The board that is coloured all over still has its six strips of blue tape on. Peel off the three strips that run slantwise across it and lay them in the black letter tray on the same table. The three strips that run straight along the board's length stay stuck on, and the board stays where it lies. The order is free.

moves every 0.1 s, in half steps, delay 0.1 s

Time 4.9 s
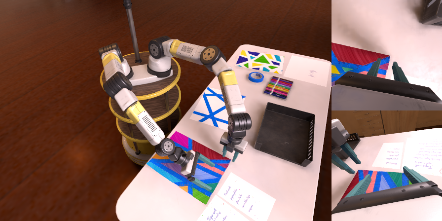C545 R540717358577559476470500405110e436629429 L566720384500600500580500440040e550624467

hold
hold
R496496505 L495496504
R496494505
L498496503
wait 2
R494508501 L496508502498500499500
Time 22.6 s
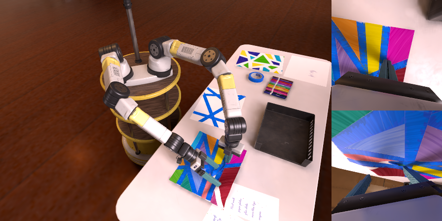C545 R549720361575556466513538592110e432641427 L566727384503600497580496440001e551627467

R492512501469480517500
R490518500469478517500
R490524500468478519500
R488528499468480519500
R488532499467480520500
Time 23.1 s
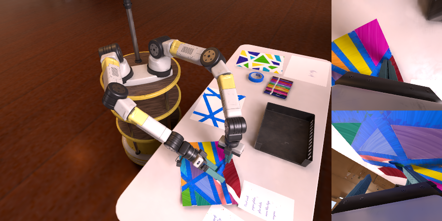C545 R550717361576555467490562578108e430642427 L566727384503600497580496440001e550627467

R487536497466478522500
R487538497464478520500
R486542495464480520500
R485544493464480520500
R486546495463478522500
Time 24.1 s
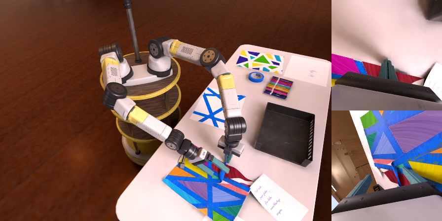C545 R550716361576556466450583525104e429642427 L566727384503600497580496440001e550627467

R487548497468480519500
R485550496468480519500
R485550496468480519500
R486550495469480517500
R486550495471480518500
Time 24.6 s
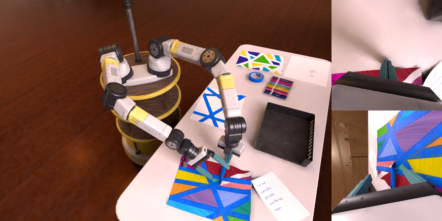C545 R550716361575556465438578492105e429643427 L566727384503600497580496440001e550627467

R487548497471480518500
R487546500472478517500
R489544502473480515500
R488542503473480515500
R489538504475480513500
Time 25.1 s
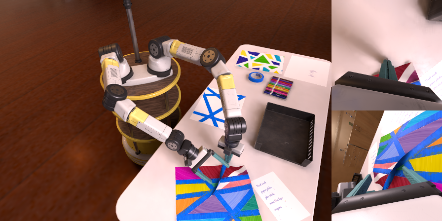C545 R549717360574557464433562460106e430644427 L566727384503600497580496440001e550627467

R491534506477480513500
R491530506477480513500
R490526507477480513500
R491522506476480512500
R491516506476480512500
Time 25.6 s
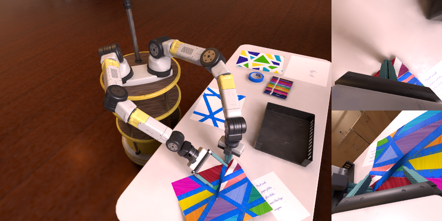C545 R549720360574557464437539433109e429647427 L565727384503600497580496440001e550627467

R492512504476480512500
R495510506476482512500
R495506506476482512500
R496504505479482511500
R495508504481484508500
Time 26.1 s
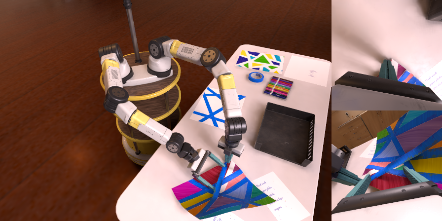C545 R549723360573557464448514416110e429649427 L566727384503600497580496440001e551627467

R498508506484488508500
R498512506488492506500
R498516506492494504500
R496518505e499534504
R496518505499500502500e499534504
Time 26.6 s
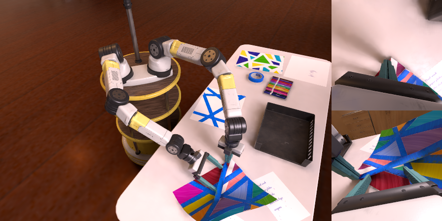C545 R549726360574557464456500410110e429652428 L566727384503600497580496440001e551627467

R495520506e499526504
Re503518502
hold
hold
hold
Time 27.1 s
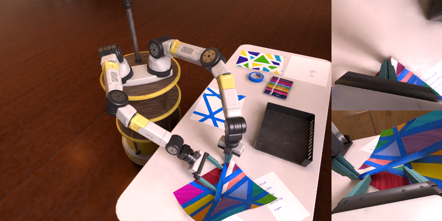C545 R549726360575556463456500410110e429654428 L566727384503600497580496440001e550627467

hold
hold
hold
hold
R492516507502504504500
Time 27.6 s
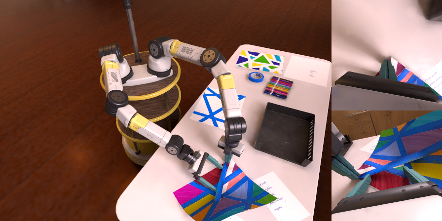C545 R549726360575556463456500410110e429654428 L566727384503600497580496440001e550627467

R490514513502508504500e510478500
R487516520504510505500e497494498 L499498504
R486516522504512505500e483522499 L498498506
R483518522502516504500e474542501 L498498506
R480514523503518502500e472550504 L500498507
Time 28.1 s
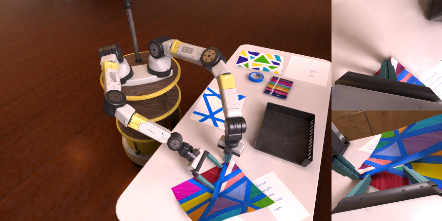C545 R547726363570556457448500415110e424656427 L566727384503600497580496440001e551626468

R480514523503522502500 L500498507
R479514524502524501500 L500498507
R479512527502526501500 L500498507
R481512528503526502500e502522507 L500498507
R483512529503526502500e513504503 L500498507
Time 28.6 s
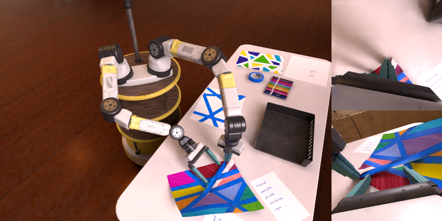C545 R543726369560556443431500428110e419667429 L566727386503600497580496440001e552625469

R483512529503526502500e519494502 L500498507
R485512526503522502500e522492501
R487512523503520502500e522494501 L499498504
R489512522503518502500e522494501 L499498504
R490512520503514502500e522492501 L499498504
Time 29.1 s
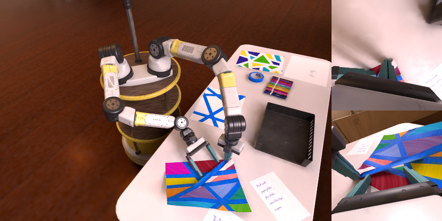C545 R540726374548556433419500442110e423665429 L566727387503600497580496440001e552625470

R492512517503512502500e519490502 L499498504
R493512515503510502500e519490502
Re512494501
hold
R495512506
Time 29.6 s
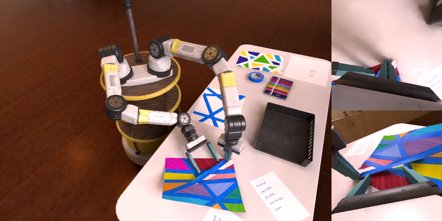C545 R540726376544556430415500447110e425662429 L566727387503600497580496440001e553625470

L498498503
hold
hold
hold
hold
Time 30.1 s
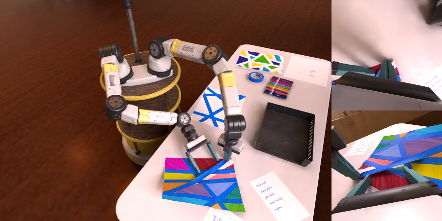C545 R539726376544556430415500447110e425662428 L566727387503600497580496440001e553624470

hold
hold
hold
R496512509503504502500e512496501
R493512512503508502500e519490502 L499498504
R492512517503512502500e523490503
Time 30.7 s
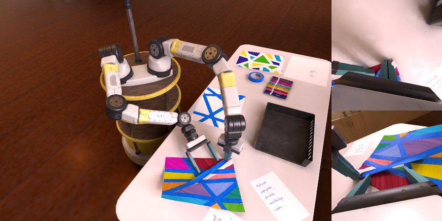C545 R539726377542556429414500449110e427661428 L566727387503600497580496440001e553624470

R493512520503514502500e525492504
R492512524503516502500e531492506 L499498504
R492512527504518501500e537490508 L500498507
R493512530504522501500e546486510 L500498507
R492512534503524502500e553482513 L500498507
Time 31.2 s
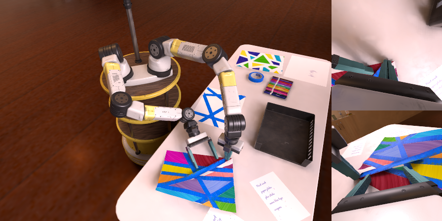C545 R538726382531556423407500463110e435657430 L566727388503600497580496440001e553624471

R492512537504526501500e558482517 L500496507
R493512535504526501500e560482521 L500496507
R495512536504526501500e565484524 L500498507
R496512535504526501500e562488527
R497512533504524501500e555494527 L499498504
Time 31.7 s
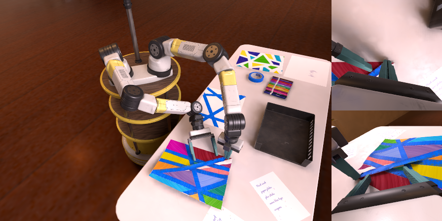C545 R538726390513556418401500485110e450651435 L566727390503600497580496440001e554623472

R498512529504522501500e546500525 L499496504
R498512526504518501500e537506521 L499496504
R497512523503514500500 L499498504
R497512520503512500500
R498512519504510501500 L499498504
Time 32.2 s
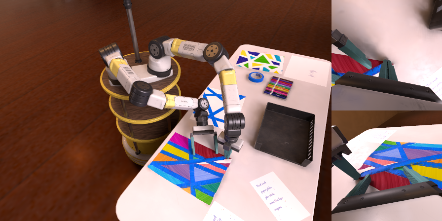C545 R538726395501556417400500499110e459651440 L566727391503600497580496440001e554622472

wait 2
R497512508
hold
R496508509
R487492513504502498500
R476474515505502496500
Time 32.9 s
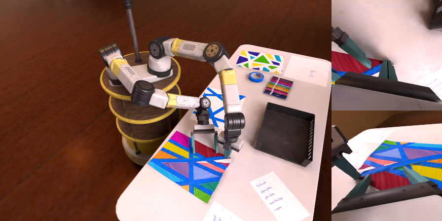C545 R538726397499557418400500502110e460650440 L566727391503600497580496440001e555622473

R461458505504504491500e455476470
R447456497505508481500e434480462
R438464485509512469500e412484458
R439468474512516458500e399492458
R457472470515520454500e410506469
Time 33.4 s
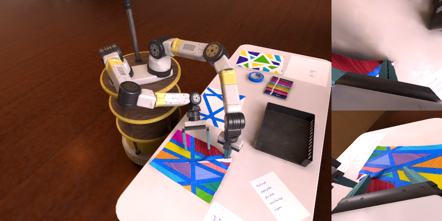C545 R524716394506562421403523511110e439645430 L566727391503600497580496440001e555622473

R480478470518524453500e432514481
R497482470521524456500e450520490
R503482470522524459500e460524492
R505482471522526459500e465526496
R505482471523528457500e470528497
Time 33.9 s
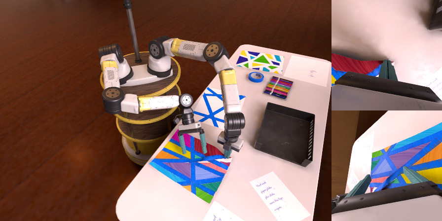C545 R523711386516572432426554539110e425650426 L566727391503600497580496440001e555622473

R506482469523528460500e473528499
R506484469525526461500e477528500
R506486472525528461500e482528501 L498496503
R511486473525528461500e489530504 L496496505
R516492472526528462500e498532506 L496494509
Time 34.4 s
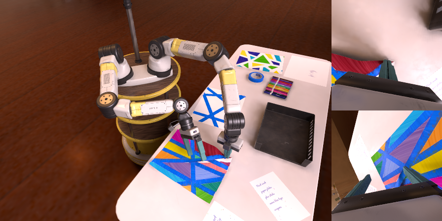C545 R525707377528578444463562569110e419657426 L566727391503600497580496440001e555622473

R518500473525530464500e502518504 L493494512
R524504475524530463500e506508502 L492492517
R528508476525530464500e511514506 L491490518
R530512477527530465500e515512504 L491490518
R531510476526530462500e516512505 L491492516
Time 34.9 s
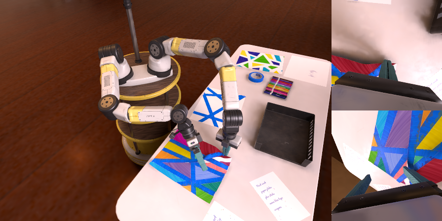C545 R533709370540580455506547588110e421660427 L564726395503600497580496440001e556617476

R529510475528530463500 L492492514
R529512475528528466500e524518508 L492492514
R531512476530528467500e527508508 L493494512
R531516479531528469500e530502507 L494496508
R535530484526524472500e537506511
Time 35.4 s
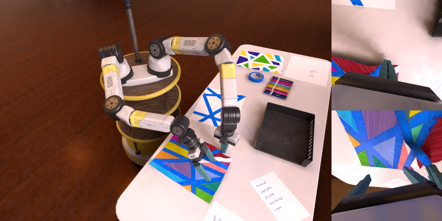C545 R542714363553576464542513590110e427663429 L563724398503600497580496440001e557615478

R538542489521518479500
R528548496511510488500
R518544503e530508510
R509536504
R503524502
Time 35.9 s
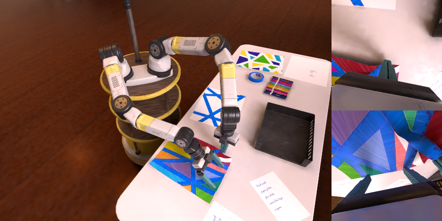C545 R549726361558574466550500586110e436666432 L563724398503600497580496440001e557615478

R499522504
R498518503
R496520502e512500504
hold
hold
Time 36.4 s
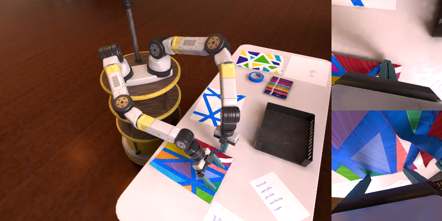C545 R550727361559573466550500587110e436665432 L563724398503600497580496440001e557615478

hold
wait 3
R498520503
Re514488501
Re514468495
Re518460496
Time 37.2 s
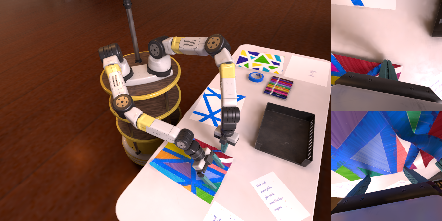C545 R550727361559573466550500587110e436661431 L563724398503600497580496440001e557615478

Re521460499
Re524464501
Re526468505
Re530472507
Re531476509
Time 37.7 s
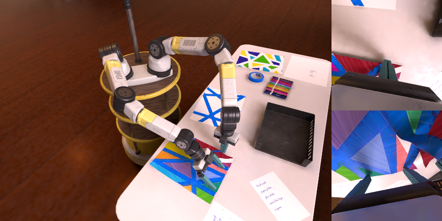C545 R550727361559573466550500586110e440648430 L563724398503600497580496440001e557615478

Re530480510
Re530484510
Re529488512
Re529492512
Re529496512
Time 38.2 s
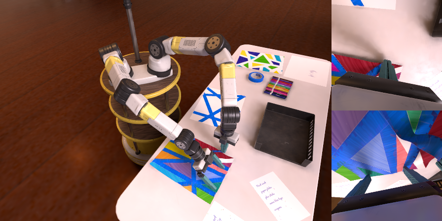C545 R550727361559573466550500586110e446639432 L563724398503600497580496440001e557615478

Re526500512
Re524502511
Re526504512
Re524506511
Re524506511
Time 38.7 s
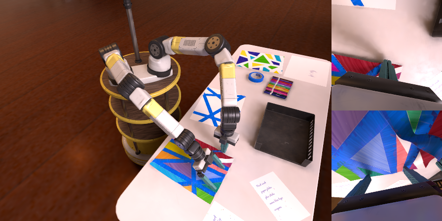C545 R550727361559573466550500586110e451634435 L563724398503600497580496440001e557615478

Re524508511
hold
hold
hold
L487496507499500502500
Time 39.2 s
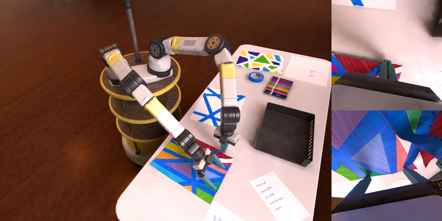C545 R550727361559573466550500586110e453633436 L563724398503600497580496440001e557615478

L472494514499500504500
L464492518500502507500
L458494518498502509500
L452494524497502510500
L445492526497500513500
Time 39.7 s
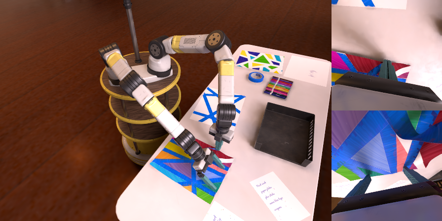C545 R550727361559573466550500586110e453633436 L553723402496600496579500439001e558611481

L437490530499502514500e513492523
L430490532498502516500e515494524
L420490535497502518500e513492525
L412488536498502519500e511496521
L409488536501504521500
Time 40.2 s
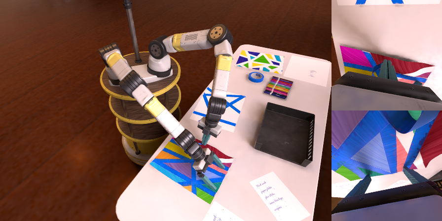C545 R550727361559573466550500586110e453633436 L533721411481598494577511438001e561607488

L408488535503504522500
L404490530505504524500
L404490527506504525500
L405490526506506525500
L405490526506506525500e509538492
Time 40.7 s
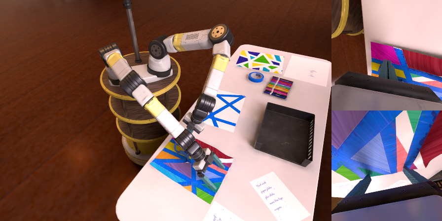C545 R550727361559573466550500586110e453633436 L508718419461592499570530435001e563610489

L403488524508504526500e508542489
L403490524509506524500e504544485
L403490524507508523500
L404488527506508525500
L407486532503510525500
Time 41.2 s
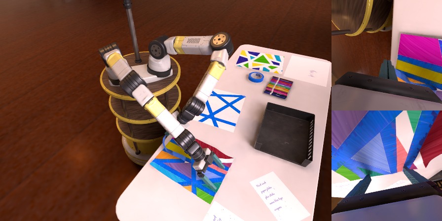C545 R550727361559573466550500586110e453633436 L482716425441580508557549434001e564620486

L410486535499514524500
L414488537497516523500
L416488537496516522500e501554488
L426488534495514519500e500550490
L437490530496512515500e497542490
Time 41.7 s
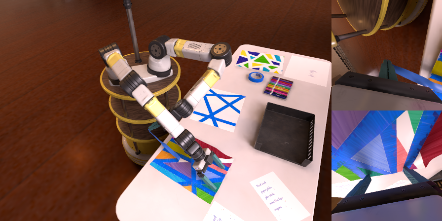C545 R550727361559573466550500586110e453633436 L459712435427567515537557426001e564632483

L445492526497508513500e494534488
L451494521499506512500
L458494518500504510500
L465494516500504507500
L480498510
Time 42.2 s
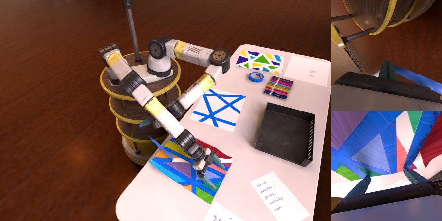C545 R550727361559573466550500586110e453633436 L447711440422560519527559424001e563638480

hold
L498498503502500501500
L499498502
hold
hold
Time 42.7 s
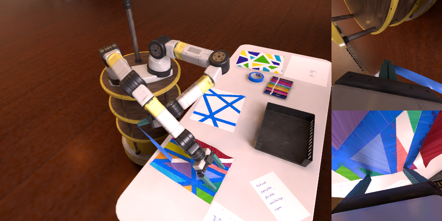C545 R550727361559573466550500586110e453633436 L446711441422559519526559424001e562638480

hold
hold
hold
hold
hold
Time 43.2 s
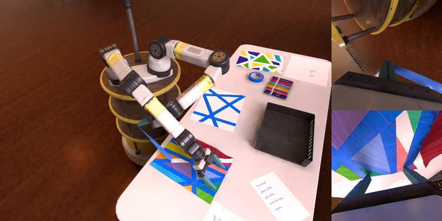C545 R550727361559573466550500586110e453633436 L446711441422559519526559424001e562638480

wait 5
L485498506499502502500
L472496511499502504500
L462496516501502506500
L458496518502502507500
L451496521504504505500
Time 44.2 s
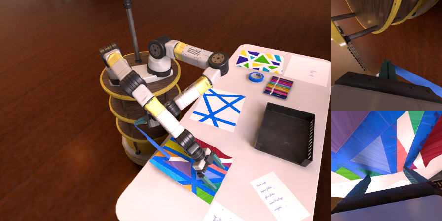C545 R550727361559573466550500586110e453633436 L439710443420556521523561424001e560641477

L445494523505504506500
L435494526506502509500
L427494527506502509500e468530466
L419494526507502508500e460528460
L414494527507502508500e453526456
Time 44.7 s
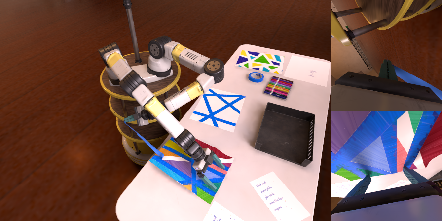C545 R550727361559573466550500586110e453633436 L421709450417549526516566427001e552646468

L414494527507502508500e448526456
L412494526507502508500e446524456
L412496526505502506500e440524457
L413496524504502505500
L415496523504502505500
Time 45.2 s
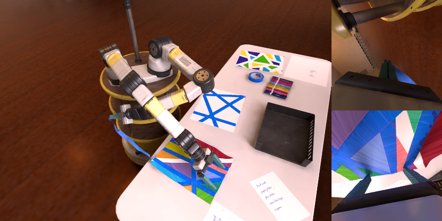C545 R550727361559573466550500586110e453633436 L397708457415542531510571430001e536651456

L413498522505500506500
L413498524505500506500
L415498523504500505500
L421500518502500504500
L428500515
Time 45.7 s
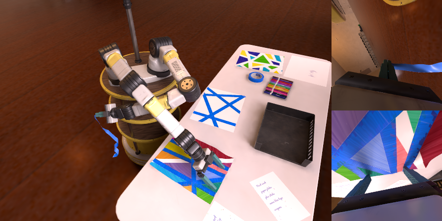C545 R550727361559573466550500586110e453633436 L374708462413537533506574433001e516656446

L436498511500500503500
L447498510
L471498505502500501500
hold
L500500500
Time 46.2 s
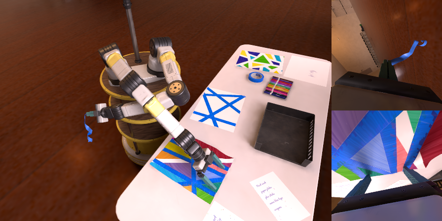C545 R550727361559573466550500586110e453633436 L363707464413536534505575434001e506657443

hold
hold
hold
L502500501
hold
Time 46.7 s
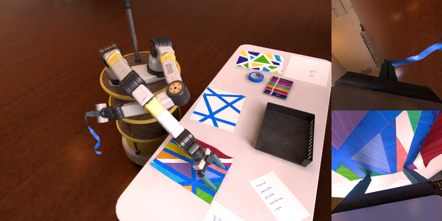C545 R550727361559573466550500586110e453633436 L363708464413536533505575434001e506657443

L502500501
hold
hold
hold
hold
